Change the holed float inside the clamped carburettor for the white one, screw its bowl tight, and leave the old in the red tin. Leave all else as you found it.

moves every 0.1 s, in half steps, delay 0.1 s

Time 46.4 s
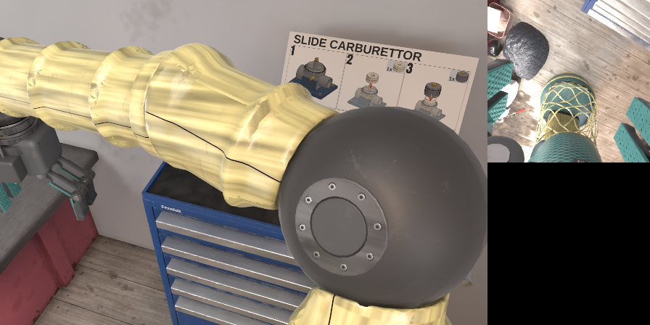C543 R423628366500600501599500486112e517551294

hold
B505500500
B518500500
B533500500
B541500500
B539500500
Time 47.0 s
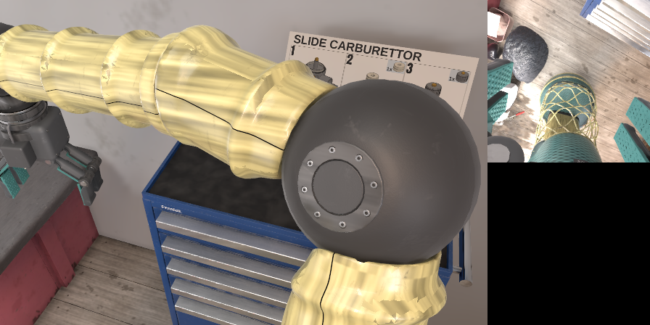C543 R425628379500600501599500486112e519551306

B529500500
B514500500
hold
hold
hold
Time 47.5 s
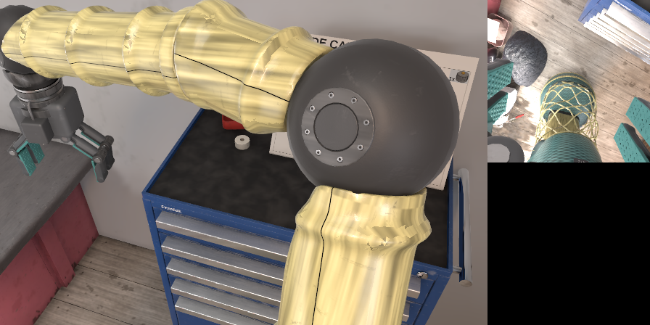C543 R426628385500600501599500486112e520551313

hold
hold
hold
hold
hold
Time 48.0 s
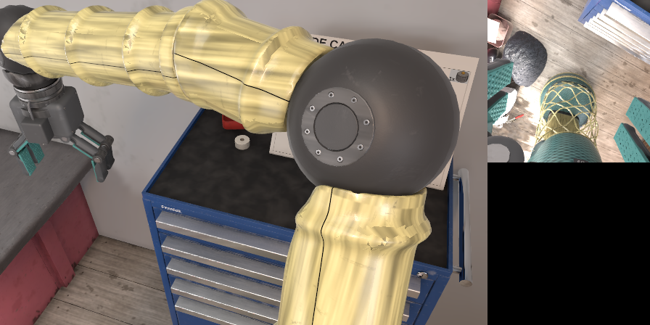C543 R426628386500600501599500486112e520551313

R520504506500526500464
R544508511500552500500
R568512517499562502500e515484467
R583516523499562502500e523488469
R594520527500564500500e524490467
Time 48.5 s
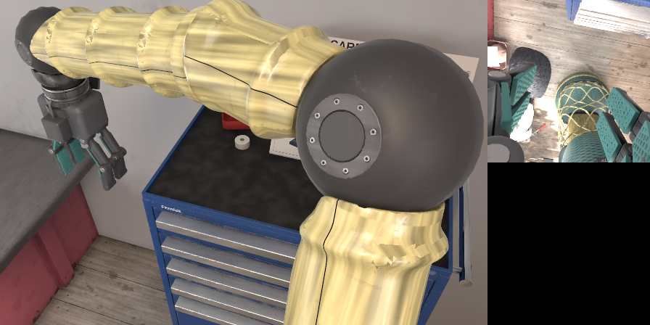C543 R437630388500600500587500451075e521548308

R599520527499564497500e521490468
R600520525499562497500e517490471
R602520528501562498500e516490474
R602520528501562498500e512492477
R601520527500562500500
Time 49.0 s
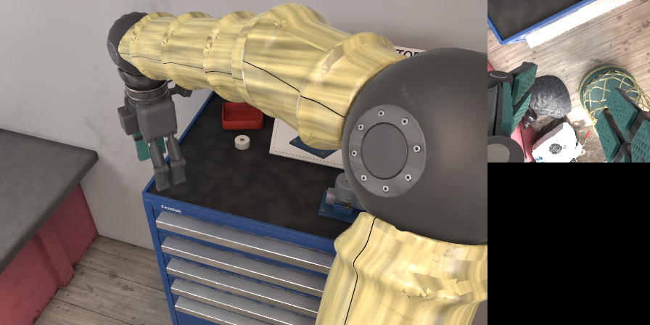C543 R467636397500600500539500408076e528545299

R599520527501560498500
R601520527501560498500e499496488
R601522527499562497500e500500496
R602522530499562497500e496500500
R600520529501562498500e494500503
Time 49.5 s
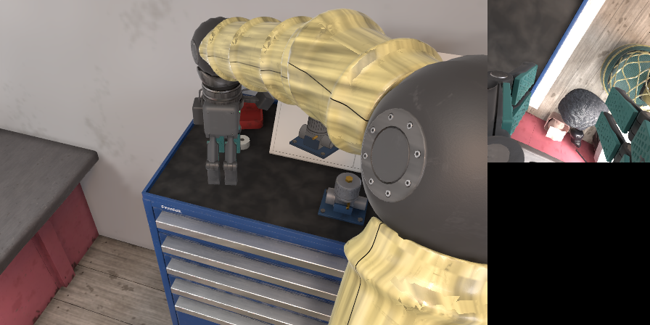C543 R492642404499600500487499401076e529545297

R601520527501562498500e494500508
R601520527501562498500e491504513
R600522529501560498500e493506519
R600522529499562497500e492508523
R601520527499562497500e492510528
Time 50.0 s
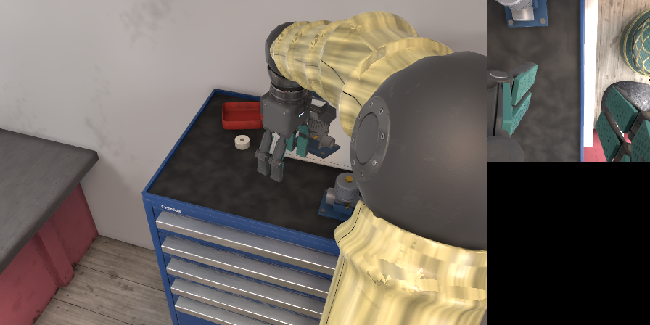C543 R522648413499600500429499429076e529546301

R601520527501562498500e495514531
R598520528501562498500e495516536
R588518526501562498500e485514537
R573518520499562497500e447512545
R551512515499560497500e406512550
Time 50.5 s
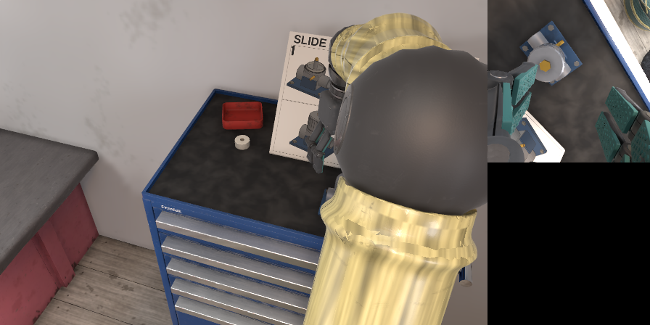C543 R546653419499600500403499475076e528549308

R532506512501556498500e393514550
R515500506501536498500e427510532
R506500501
hold
hold
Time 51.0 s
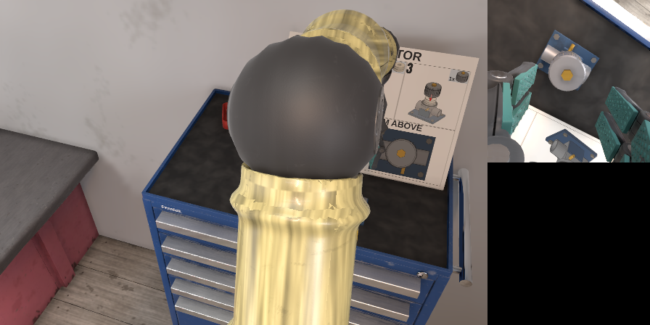C543 R553654421499600500400499508076e510552318

hold
hold
R498498499
R497498501
hold
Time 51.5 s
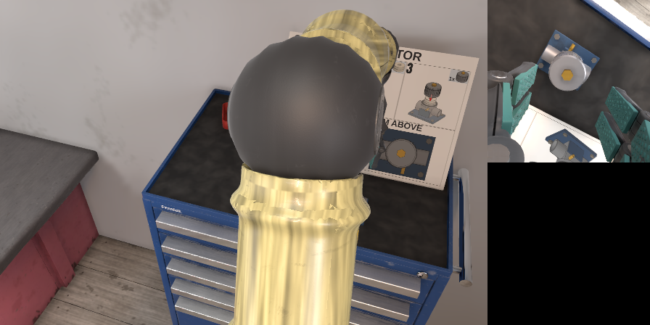C543 R552654421500600500400500508076e510552318

hold
hold
R500516496e482504509
R502534492e463510519
R502550492e454518528
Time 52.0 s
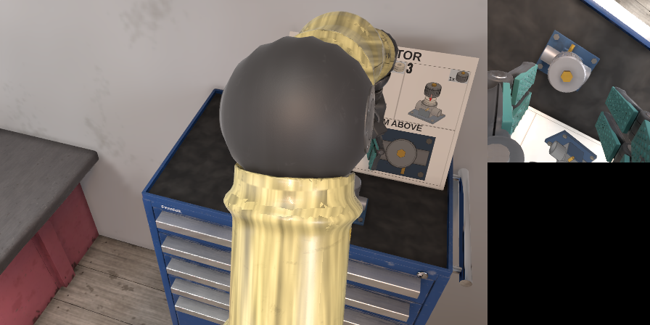C543 R552656420499600500400499508076e508552319

R502558492e465520529
R504554493
R502544496
R501532498
R500522500
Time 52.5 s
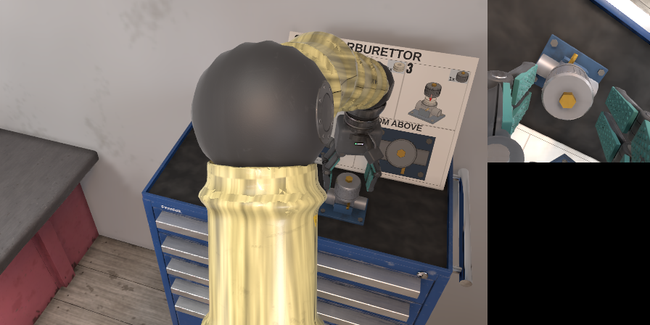C543 R553670419499600500400499508076e502557325

hold
hold
R498498499501500498460
R498500499501500498460
R500500500500500500460
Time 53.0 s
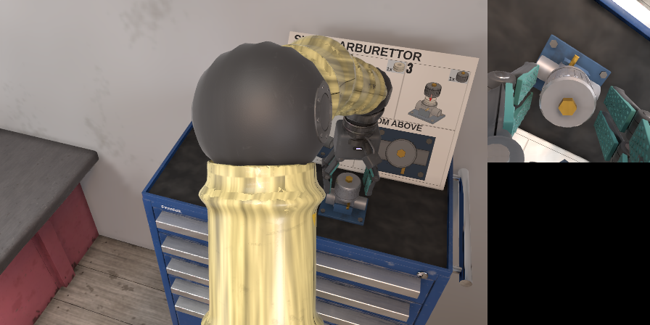C543 R553672419500600500400500508053e502557326

R500500500499500502460
R497500501500496500490
R497500501500470500490
R497500501501438503490
R497500501501412503500e577484473
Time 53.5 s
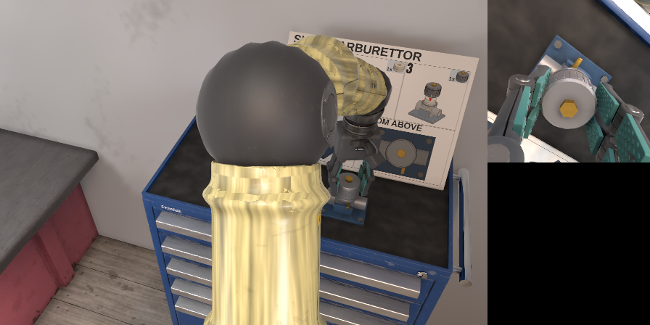C543 R553672418501600499400501493049e503557326

R498500504501394503500
R496500503501386503500
R496500503501386503500e602498469
R496500503501388503500
R498500504500390504500
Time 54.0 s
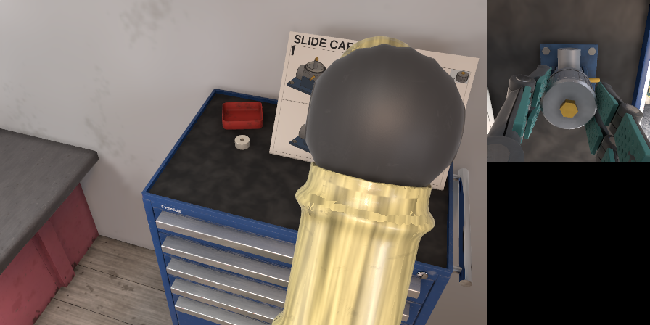C543 R553672418502600500460500408049e529554317

R498500504500390504500e605518476
R498500504500388504500
R498502504498386504500
R498502504499388502500e594534484
R498502504501388503500
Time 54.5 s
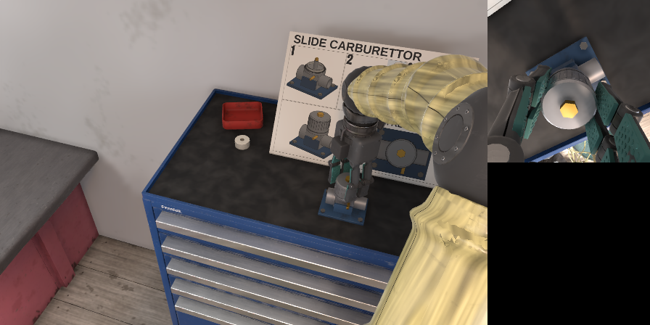C543 R553671418501600500550499413049e549558312

R498502504501388503500
R498502504501388503500e582546489
R498502504501388503500
R498502504501388503500e573550493
R496502503501388503500
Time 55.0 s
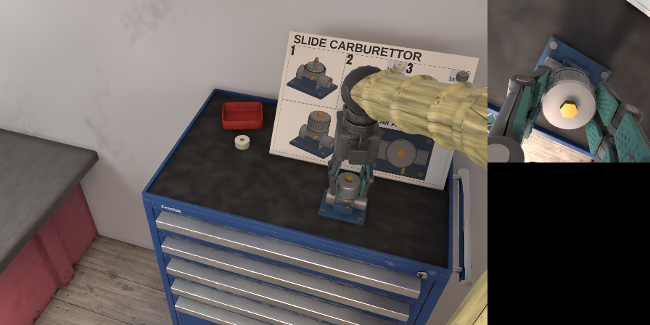C543 R553671418501600499600499500049e570569309

R496502503501386503500
R496502503500388504500e560554497
R496502503500388504500
R496502503500388504500e552554500
R496502503501388503500
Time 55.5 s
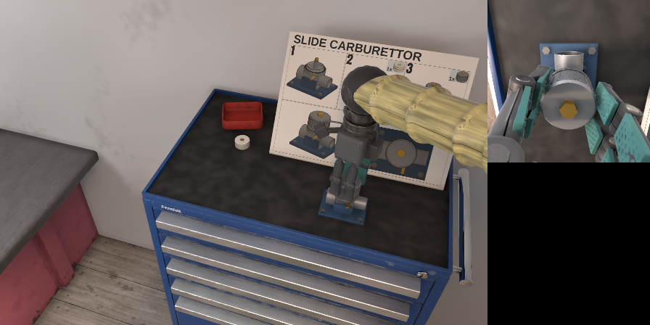C543 R553671419501600500550500586049e585581308

R496502503501388503500
R496502503501388503500e537546503
R496502503499388502500
R496502503499390502500e531544505
R496502503498392504500
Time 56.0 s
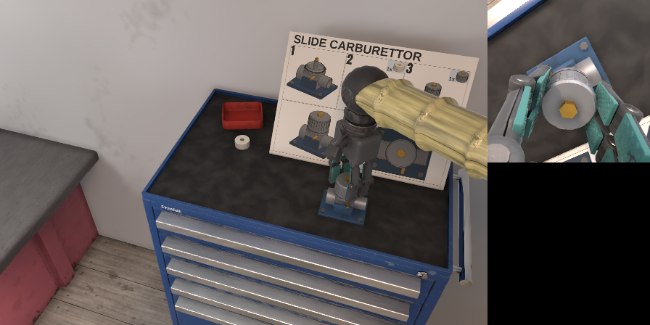C543 R553671419501600500451500587049e595592308

R496502503498394504500
R496502503501394503500
R496502503501404503500e519534503
R496502503501420503500
R496502503501448503500
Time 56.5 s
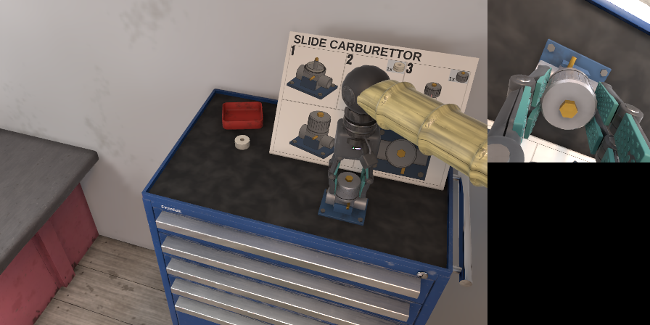C543 R553671419501600500401501512049e600601309

hold
hold
R497500501500500500500
hold
hold
hold
R498500499
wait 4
R497500501500500500512
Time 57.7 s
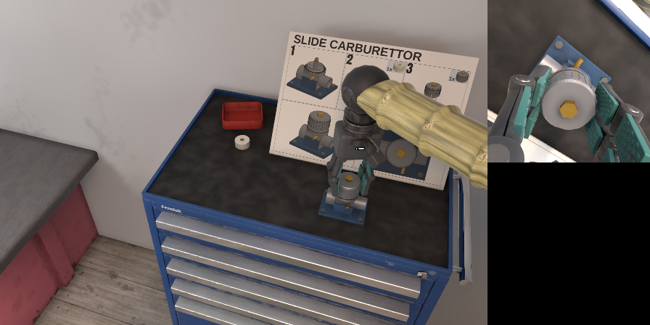C543 R553671419501600500400501497049e601603309

hold
hold
R500498500
R500498500502514501500
R499500502501542503500
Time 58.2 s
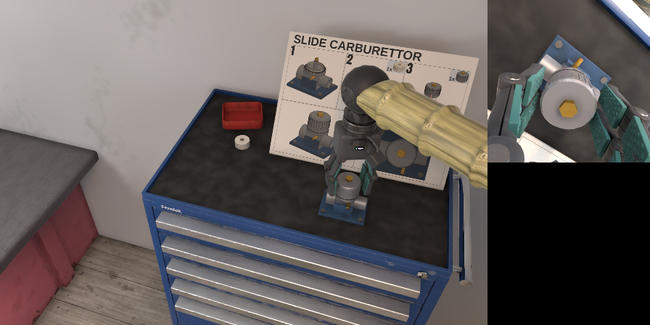C543 R553671419501600500400501498061e601603309

R497502501500570500500
R497500501500590500500e486476497
R498498499500600500500
R499498497498604499500e481470497
R500498500499606497500
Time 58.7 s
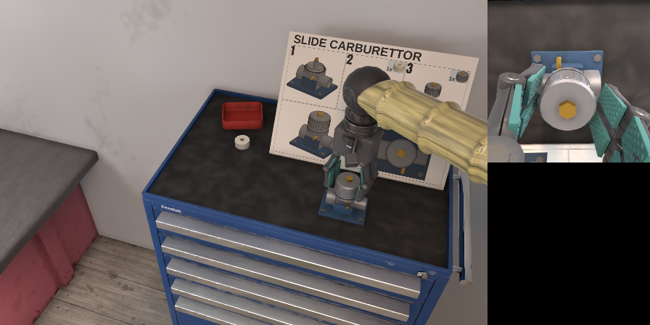C543 R553671419499600500426500567061e598597308

R497500501501608498500e477466497
R498498499501610498500
R501498498500612500500
R500496500500610500500e467460499
R497498501498610499500
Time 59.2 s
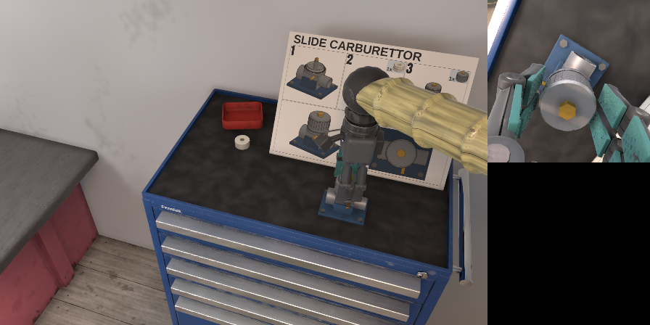C543 R553671419500600500530500595061e589585307

R498500499498610499500e459458501
R498498499501610498500
R498498499501610498500e452456502
R500496500498610499500
R500500500498610499500
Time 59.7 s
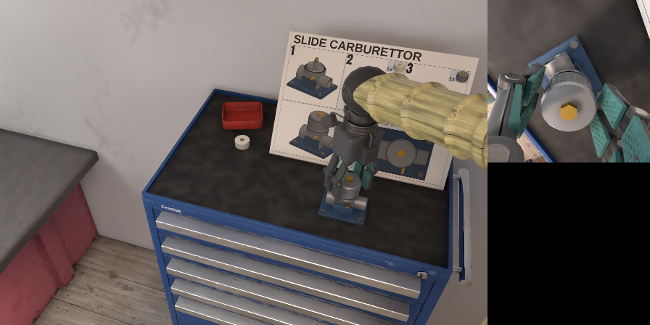C543 R553671419500600500595500532061e579575308

R500498500500610500500e436456505
R498498499501610498500
R498498499499610497500e429462511
R497498501498610499500
R500500500500610500500
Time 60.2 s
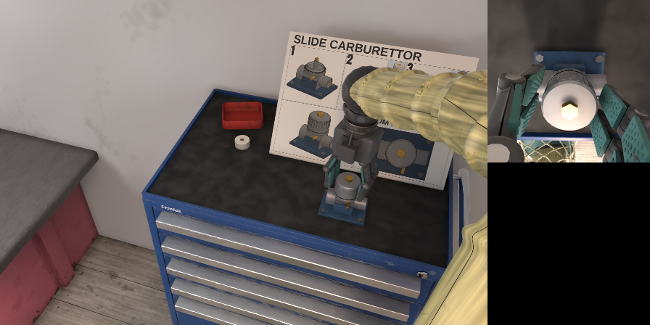C543 R553671419500600500568500427061e557562311

R501498498500610500500
R498498499500610500500e417474517
R497498501499610497500
R500500500499610497500e412484522
R498500499500610500500
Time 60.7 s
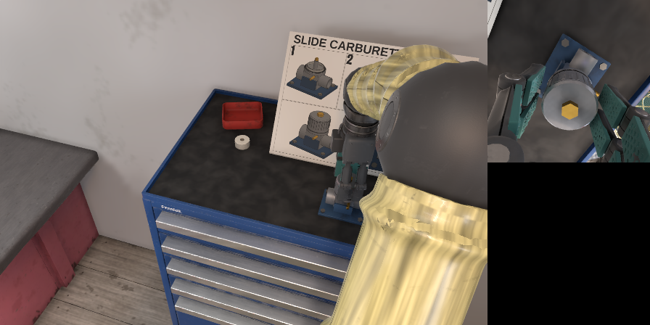C543 R553671419500600500481500402061e538556315

R498500499500610500500
R500498500498608499500
R499498502498610499500e411504528
R500498500501606498500
R501500498501590498500
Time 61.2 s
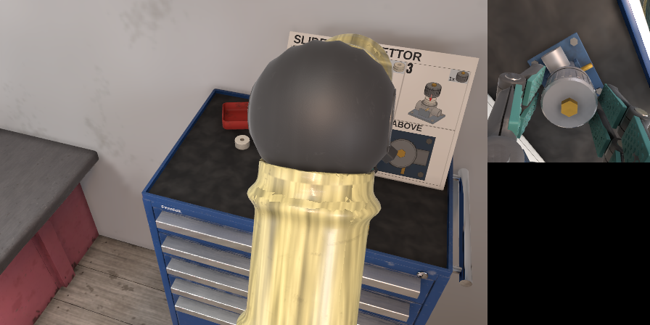C543 R553671419500600500405500468061e514555322

R498500499500568500500
R497500501500536500500
hold
hold
R500500500500498500460
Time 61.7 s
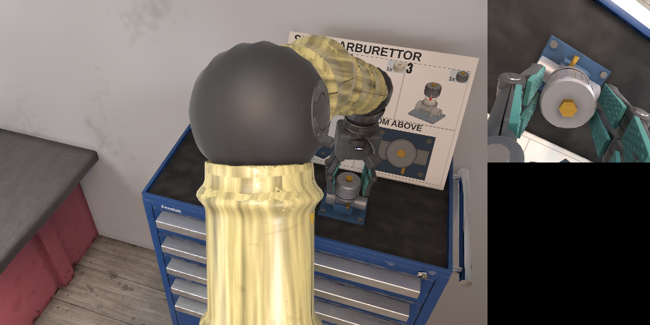C543 R553671419500600500400500508061e501557326

R500500500500500500460
R500500500500500500460
R498500499500500500490
R498500499500490500490e513496496
R498500499500464500490e536492487
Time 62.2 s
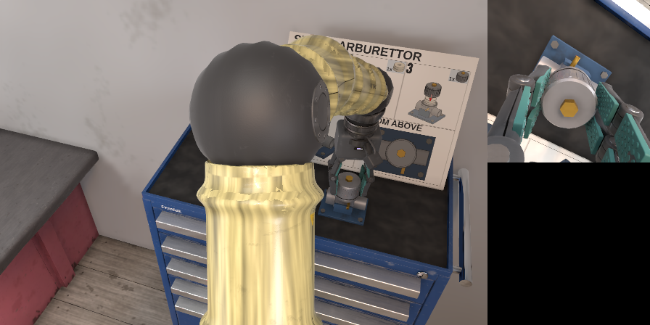C543 R553671419500600500400500508049e501557326

R498500499500434500500
R498500499500410500500
R498500499500394500500e587490471
R500500500499390502500
R500500500501388503500
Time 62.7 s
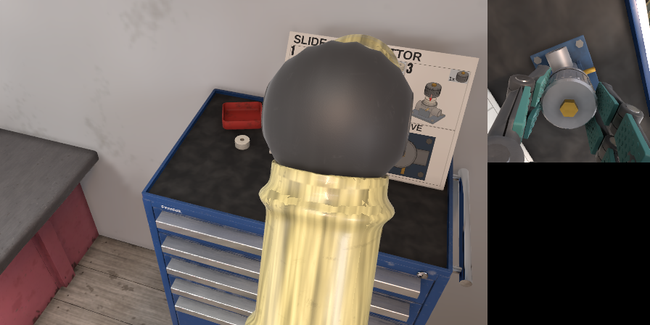C543 R553671419501600500422500437049e516555321

R500500500501390503500e599504470
R500500500499390502500
R500500500499390502500e601518476
R500500500498390504500
R502500501498388504500
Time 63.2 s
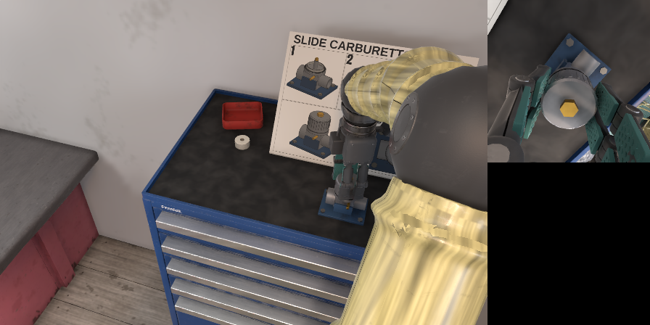C543 R553671418501600500525500403049e546557312

R501500503499388502500
R499500502499390502500e586538486
R499500502499390502500
R499500502501390503500e580544490
R499500502501390503500
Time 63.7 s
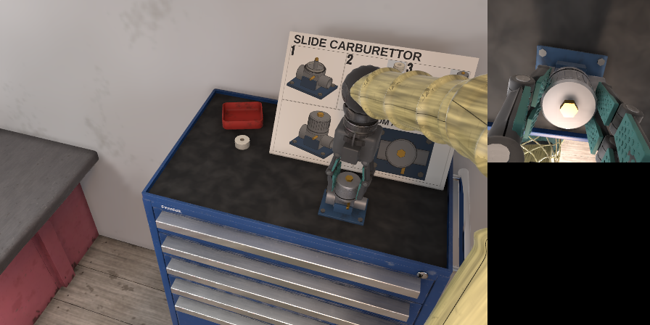C543 R553671418500600500596499474049e568567309

R499500502501390503500e571548494
R499500502501388503500
R499500502501390503500e563552496
R497500501501390503500
R496500503500388504500
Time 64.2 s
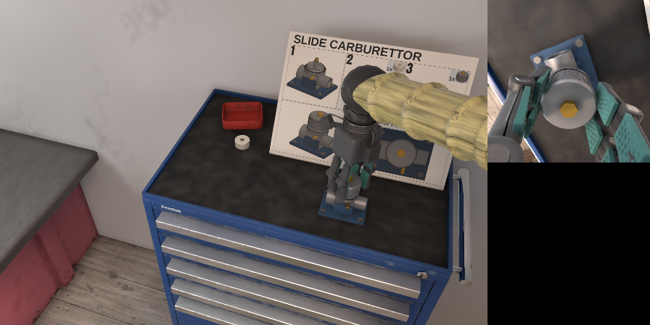C543 R553671418501600500571499570049e584579307

R496500503500390504500e546550502
R497500501498390504500
R497500501499390502500e539548502
R497500501499390502500
R497500501499390502500
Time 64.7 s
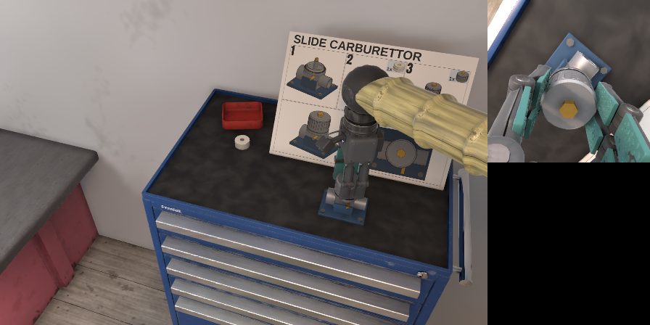C543 R553671419501600500475500597049e594591308

R497500501499390502500e525538504
R497500501499394502500
R497500501499396502500
R497500501499396502500e520534506
R497500501499408502500
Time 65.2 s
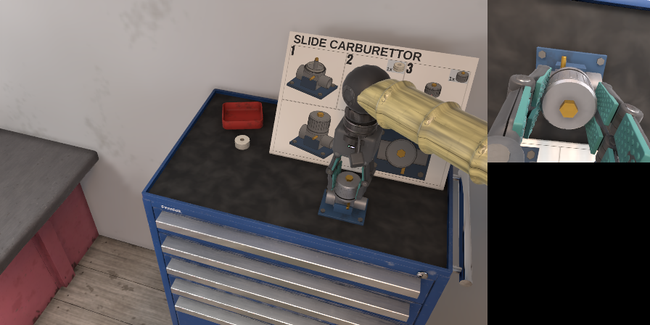C543 R553671419501600500409500540049e599598308

R497500501499426502500
R498500499499458502500
R498500499499484502500
hold
hold
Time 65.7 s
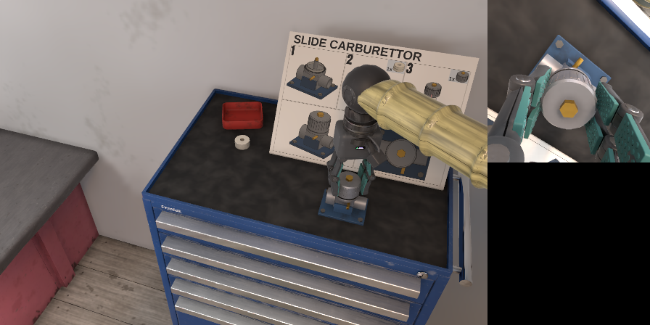C543 R553670419501600500400501496049e601603309

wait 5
R499502497499502502512
hold
hold
hold
R499498502500516500500
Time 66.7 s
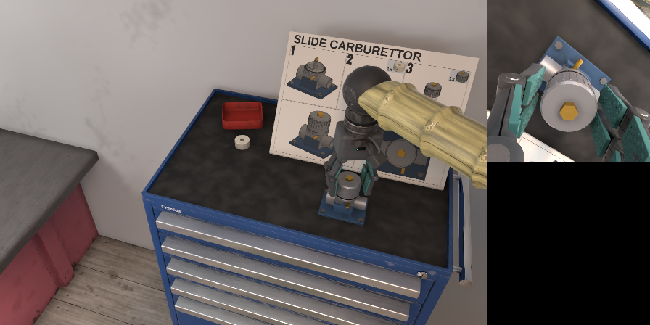C543 R553671418500600500400500497061e602603309

R497498501500544500500e496492498
R498498499500572500500
R498498499500592500500e488478496
R498498499501602498500
R498500499499606497500
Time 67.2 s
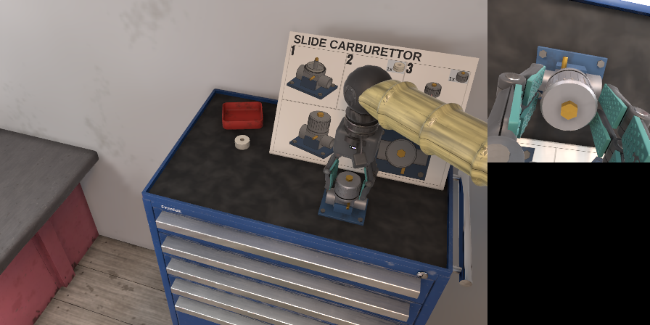C543 R553671419499600500415499553061e600600308

R498498499498606499500e479468498
R500498500500606500500
R500498500501606498500
R498498499501608498500e471462499
R497498501498608499500
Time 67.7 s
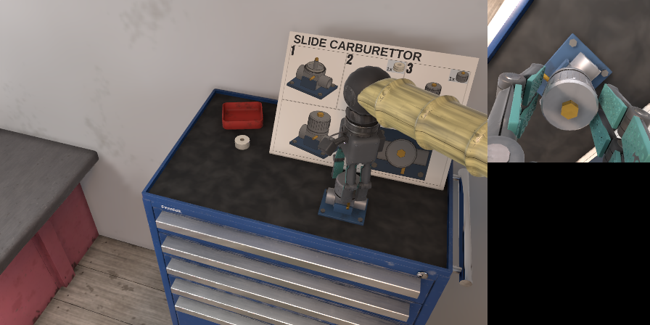C543 R553671418500600500510500600061e592588307

R500498500498610499500
R500498500500610500500e460458499
R498498499501610498500
R498498499501612498500e453458503
R497498501500612500500
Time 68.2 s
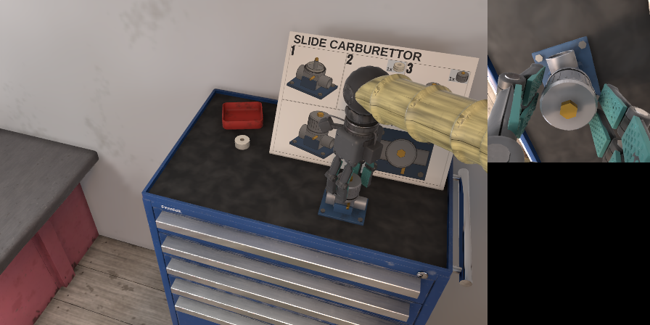C543 R553671418500600500586500551061e583579307

R498500499498610499500
R500498500498608499500e437456508
R497498501500610500500
R500498500501612498500e430458509
R500498500499610497500
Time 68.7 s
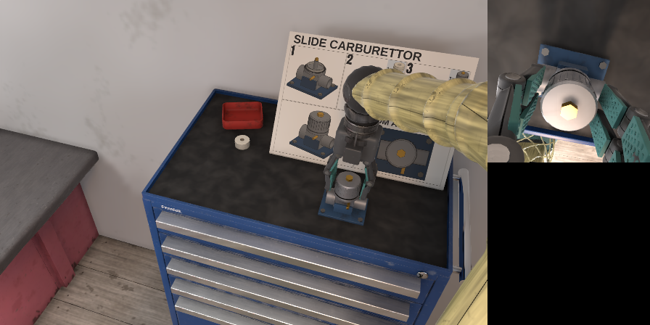C543 R553671419499600500587501451061e567567309

R498498499498608499500
R497498501500610500500e418470514
R500498500501610498500
R501500498500610500500e416478519
R498500499500610500500
